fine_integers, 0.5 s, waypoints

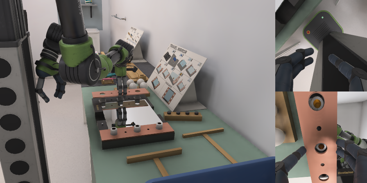R 313 180 76, 0 -1 -100, 0 -100 1, 64, tips 0 -41 145, 12 40 147, -12 40 147. L 7 2 151, 4 0 -100, -75 -66 -3, 33, tips 0 25 145, 12 -24 147, -12 -24 146. Base. Camera 90 -871 505, 27 89 -37, 96 -28 3
31287,18018,7646,31320,-26,49,6399,0,-4106,14514,1152,4013,14681,-1151,3994,14676,727,212,15111,-28431,12945,-524,3254,0,2533,14507,1151,-2438,14675,-1152,-2422,14632,0,0,0

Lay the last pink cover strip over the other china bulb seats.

31254,17947,6949,31350,-125,93,4950,0,-1950,14114,1152,2020,14382,-1151,2000,14376,757,134,15110,-28418,12939,-510,3224,0,2541,14502,1151,-2498,14668,-1151,-2433,14626,-5,65,4
